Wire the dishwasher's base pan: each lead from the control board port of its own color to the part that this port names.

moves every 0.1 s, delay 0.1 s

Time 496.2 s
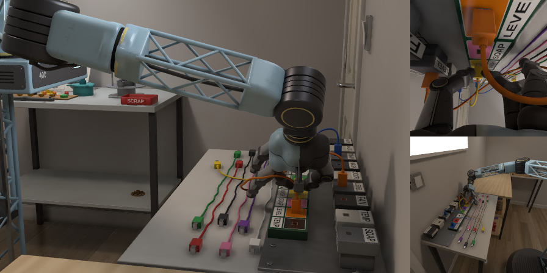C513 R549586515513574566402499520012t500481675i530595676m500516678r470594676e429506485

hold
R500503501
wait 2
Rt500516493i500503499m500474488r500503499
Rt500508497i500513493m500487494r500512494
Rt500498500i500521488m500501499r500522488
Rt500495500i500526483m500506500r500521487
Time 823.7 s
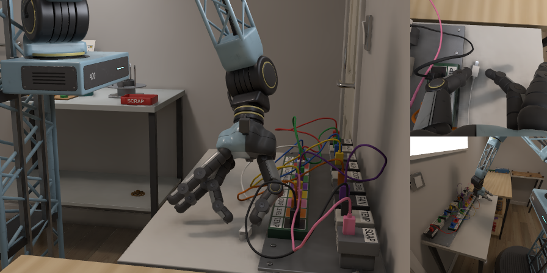C513 R518589480490581442402501519029t500473676i530624658m500525678r470623658e473430513

hold
hold
hold
hold
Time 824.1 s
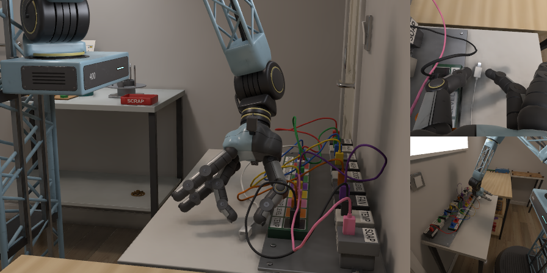C513 R520588480487578438402500520029t500473676i530624658m500525678r470623658e477432514

R499502500500502500500
R497504500500504500500
R498508500
R498510500500502500500
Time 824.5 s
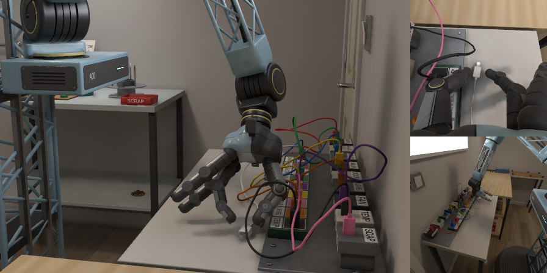C513 R519590480485578439403500523029t500473676i530624658m500525678r470623658e477433514

R498509500
R498506500
R498503501
R498503501
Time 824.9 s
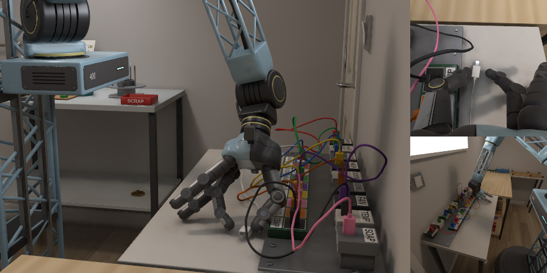C513 R518593480484578439403500524029t500473676i530624658m500525678r470623658e479436513

R499504500
hold
R499503500500500500500
hold
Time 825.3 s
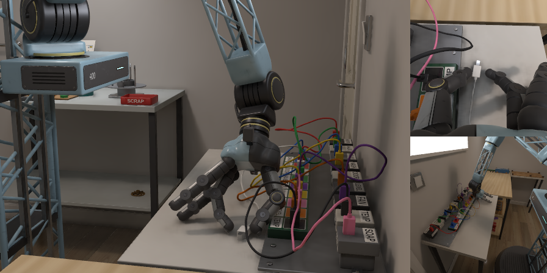C513 R518593480485577439403500524029t500473676i530624658m500525678r470623658e479436513

R499503500
hold
Rr500502498
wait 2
Rt500504500m500497500
Rt500505500m500495500r500501499
hold
Rt500506500m500495500
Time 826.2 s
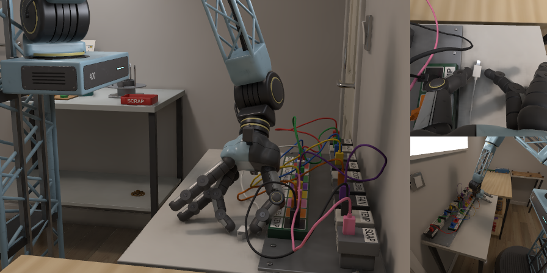C513 R518593480485577438403501524025t500474676i530624658m500522678r470623658e479436513

Rt500506499m500495500
Rt500506499m500495500
Rt500507499m500495500
Rm500495500
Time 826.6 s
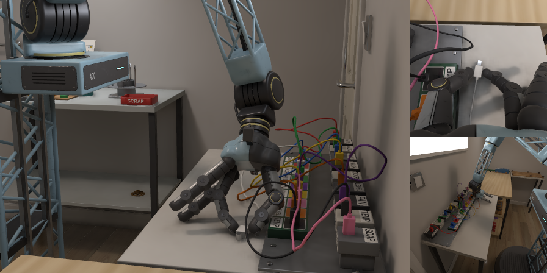C513 R519593480485577438403501524017t500477676i530624658m500517678r470623658e479436513

Rt500504499m500495498
Rt500508497i500497502m500488495r500498502
Rt500512495i500493506m500482492r500494505
Rt500513495i500490508m500482492r500491508
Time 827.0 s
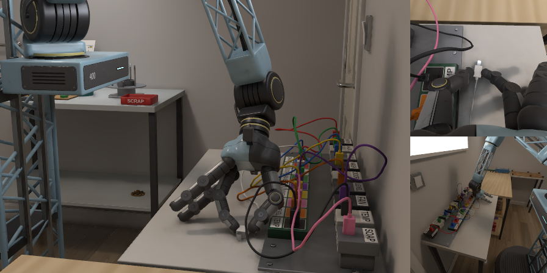C513 R518593480485577438403501524014t500478676i530621660m500515678r470622659e479436513

R499502500t500514495i500492506m500482492r500490508
R499499500i500494504
R495494500i500497502r500489508
R489489501500500499500
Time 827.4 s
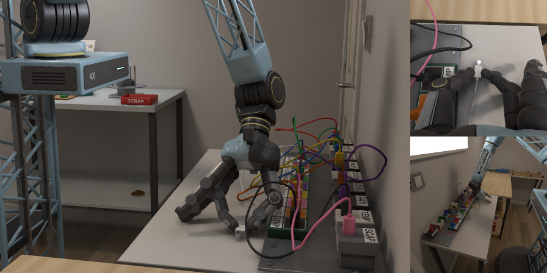C513 R518593481484578439403499524012t500479676i530607671m500515678r470616665e479436513

R479484504501500498500
R469482507503500498500t500509497i500502498m500487495
R463480511505500498500t500505498m500492497r500503498
R463477515508499498500t500506498m500491496e460465503
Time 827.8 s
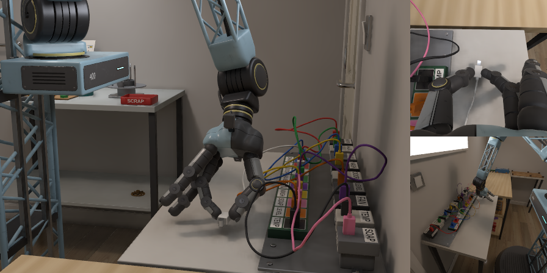C513 R508587482486579441403501524013t500479676i530604673m500515678r470604673e473428514

R470472519512499497500m500490496
R478467523516500496500t500508497m500488495
R489465525518500496500t500509497m500486494
R500465526519499496500t500510497m500484494
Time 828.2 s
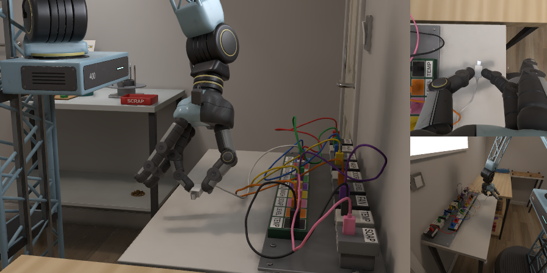C513 R497575491491589456403501523013t500479676i530602674m500516678r470605672e455412518

R510467525520498495500t500511496m500482493
R518469523520498494500t500512496m500481492e455488494
R523471522520499494500e457499483
R526473521520499495500
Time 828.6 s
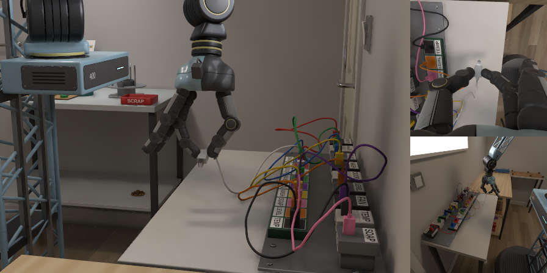C513 R501561502498598480402502522013t500480676i530602674m500515678r470605672e437401522

R529475521521498494500
R531478520521498494500
R533482518521499494500
R536487516521499494500
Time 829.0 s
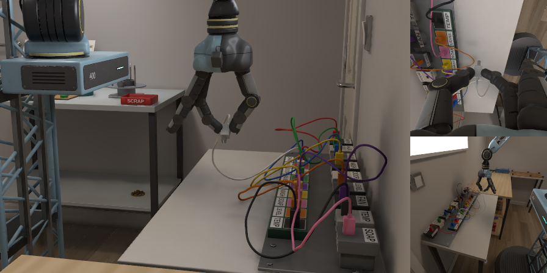C513 R512552511505600507402503520012t500480676i530602674m500515678r470605672e423405512

R538491515521499494500
R539493514520499494500
R540494513520499494500
R542496513520499493500
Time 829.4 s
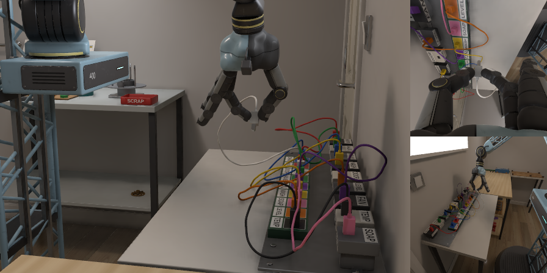C513 R525548517510595531402504520012t500480676i530602674m500515678r470605672e420421495

R543500512520499493500
R546504511519499494500
R549509509517499495500
R551515507515500495500
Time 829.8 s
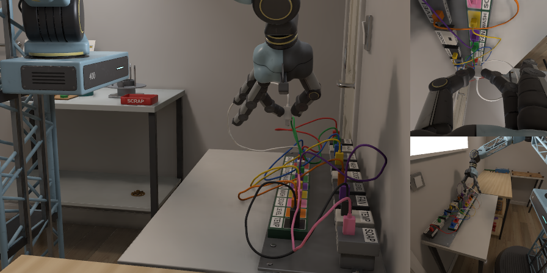C513 R543547523517582555402506520012t500480676i530602674m500515678r470605672e426445481

R549521504512500495500e536555488
R545527501508500496500
R538530500505500498500e532546497
R528531499e521548496
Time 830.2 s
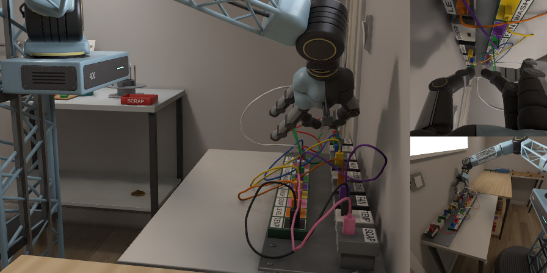C513 R565557525520569569402508520012t500480676i530602674m500515678r470605672e441467476

R518528498e510545495
R509523498e502538495
R504517499e498528496
R501511500t500509497i500506496m500486495e497519497
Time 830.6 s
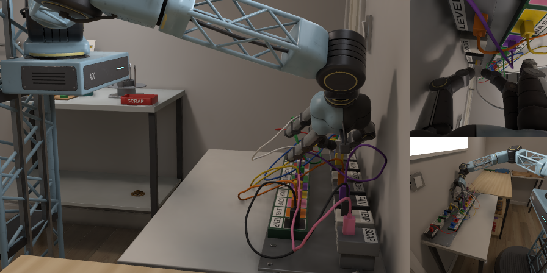C513 R572568525520568570402508520012t500480676i530602674m500515678r470605672e447486474

R500506500t500506498m500491497r500502498e497512498
Rr500503498e498505499
hold
hold
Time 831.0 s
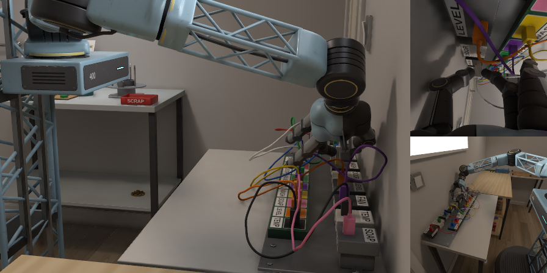C513 R572570525521568570402508520013t500479676i530602674m500516678r470604673e447492473

hold
hold
hold
hold
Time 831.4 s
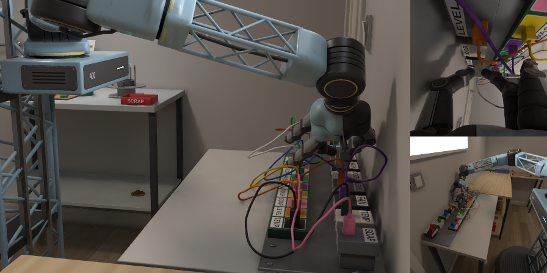C513 R572570525521568570402508521013t500480676i530602674m500516678r470605672e447492473

hold
R500502500e497507499
R500505500e499512499
R501509500e499517499
R502511501499500499500e499516499
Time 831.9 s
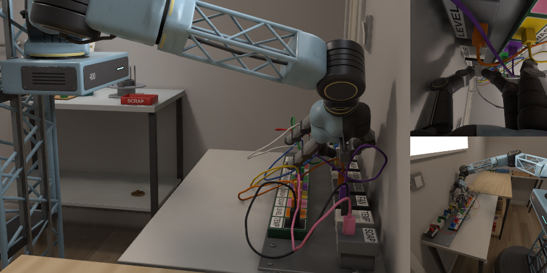C513 R572571524521568570402508520013t500480676i530602674m500516678r470605672e446494473

R501510501m500490496e499511498
R500509500t500508497m500488495
R501507499t500509497m500486494
R501506499t500510496m500484493
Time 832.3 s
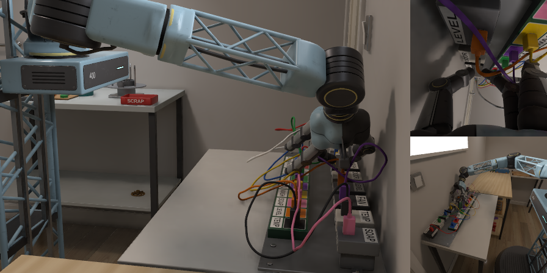C513 R573575525521569569403509521013t500480676i530605672m500516678r470605672e446499473

Rt500512496m500482493
Rt500513495m500480491
hold
hold
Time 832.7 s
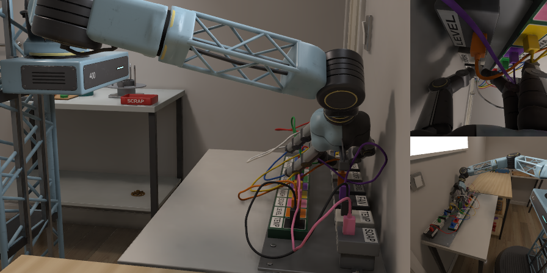C513 R573576525521569569403508521012t500480676i530605672m500515678r470605672e446499473

hold
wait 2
R500500499
R500499499
R501498499
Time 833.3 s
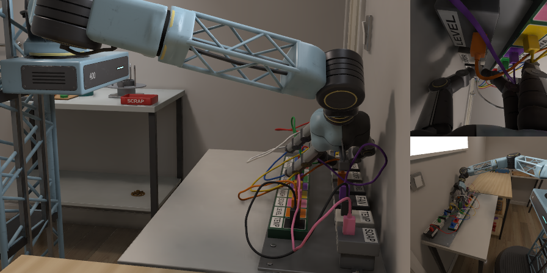C513 R573576525521569569403508521012t500480676i530605672m500515678r470605672e446499473

R501499498
hold
R500500499
hold
hold
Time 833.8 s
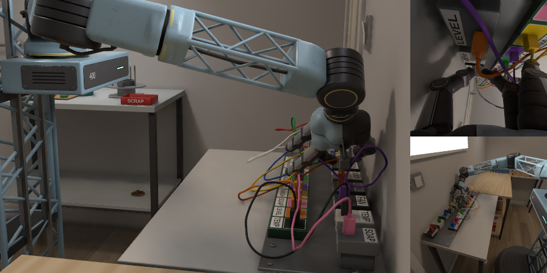C513 R573575525521569569403509521012t500480676i530605672m500515678r470605672e446499473

hold
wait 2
R500501499
R500502499
R501503499
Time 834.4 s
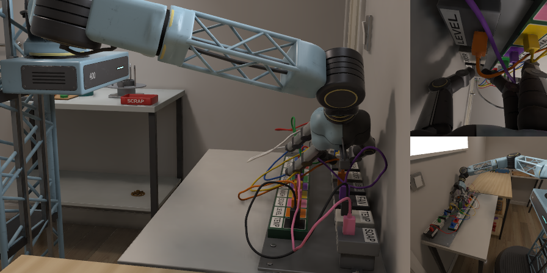C513 R573575525521569569403509521012t500480676i530605672m500515678r470605672e446499473

R501504499
R500504499
hold
R500502499
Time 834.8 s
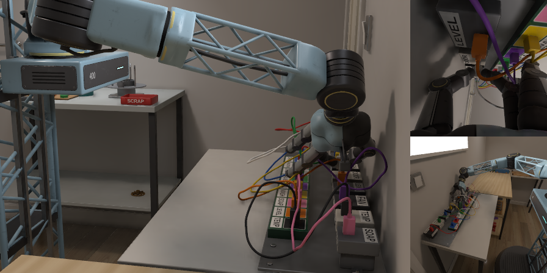C513 R573576525521569569403508521012t500480676i530604673m500515678r470605672e446499473

hold
hold
hold
hold
R500502498
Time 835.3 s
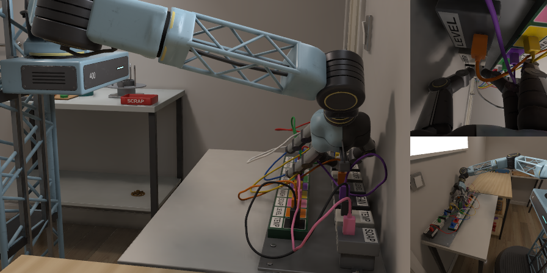C513 R573576525521569569403508521012t500480676i530604673m500515678r470605672e446499473

hold
R500503499
hold
hold
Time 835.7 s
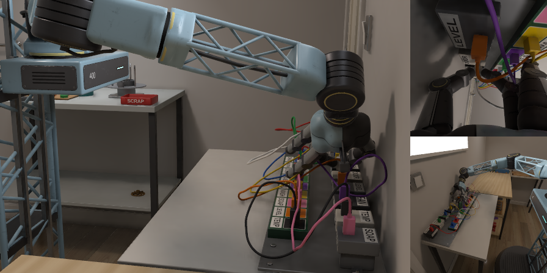C513 R573576525521569569403508522012t500480676i530604673m500515678r470605672e446499473

hold
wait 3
R500503499t500517493i500505497m500474487
R500504499t500519492m500472486
R500506500
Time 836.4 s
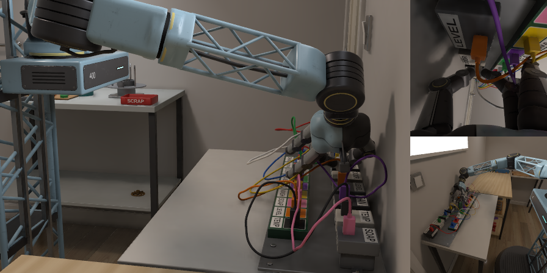C513 R573577525521569569403509521012t500480675i530604673m500515678r470606672e446500473

R501507500m500472486
R501507500
R500507500
hold
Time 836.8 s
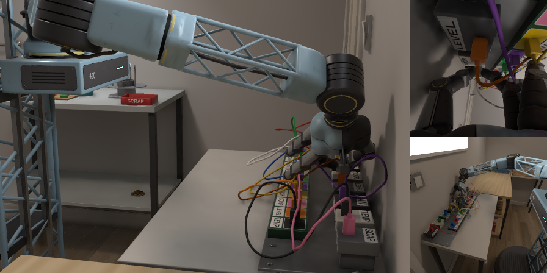C513 R573578525521569569403508522012t500480675i530609669m500515678r470606672e447500473

hold
R501505500
hold
hold
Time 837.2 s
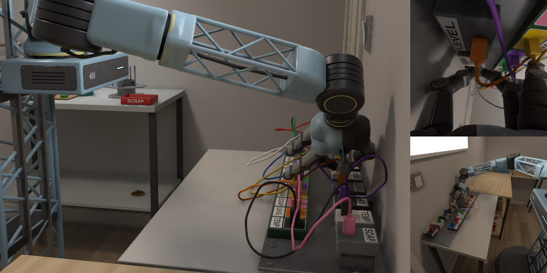C513 R573578525521569569403508522012t500480675i530610669m500515678r470606672e447500473

hold
Rt500516493i500499500m500475488r500505497
Rt500508497i500505496m500487494r500505496
Rt500499500i500513489m500501499r500512491
Rt500496501i500515488m500507501
Rt500495501i500515488m500507501r500512491
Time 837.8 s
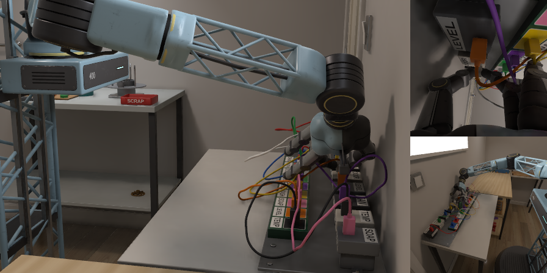C513 R573578525521569569403508522012t500480675i530609670m500516677r470609670e447500473

Ri500511490m500507501r500510492
Rt500496500i500512488m500503500
Rm500501500
R500501500499499500500m500499500
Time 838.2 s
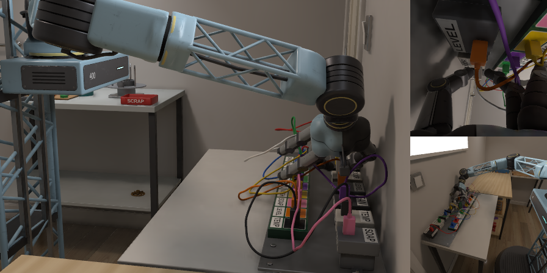C513 R573579525521569569403509521023t500477676i530620661m500523678r470622659e447501473

R501500500496499500500t500497500i500509490
R501498501492500501500i500509490
R502496502488500502500i500508490
R502496503485500504500i500507492
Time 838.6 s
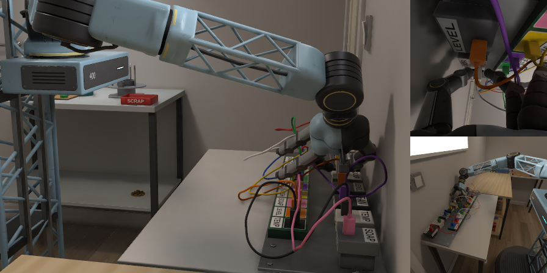C513 R573579525521573564403509522024t500475676i530625657m500523678r470624658e447496473

R502495504484500504500i500501499
R502496504486501504500i500499501
R502496503489500503500
R502498502492500502500i500501499
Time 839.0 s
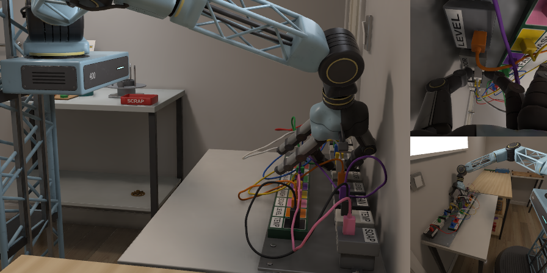C513 R573577526519586548403509522024t500475676i530625657m500522678r470624658e452480477

R502499501t500499500
hold
Ri500502498
hold
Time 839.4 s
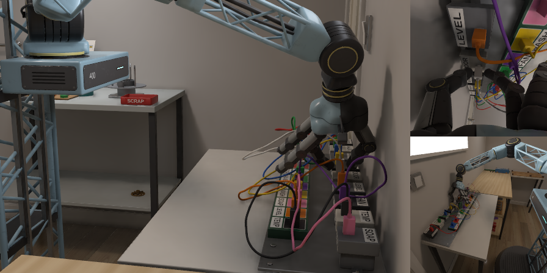C513 R573577526518589542403509522024t500475676i530624658m500522678r470624658e454474479

hold
R502498501t500499501
hold
R502497501
R501497501t500499500
hold
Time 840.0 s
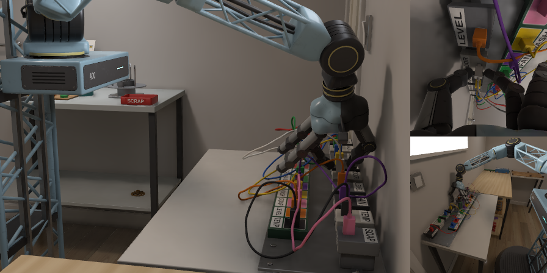C513 R574577526518589542403509522024t500476676i530623659m500522678r470624658e455474479

R501499501500499501500
hold
hold
Rt500502500i500502498m500498500
Rt500505500m500495500
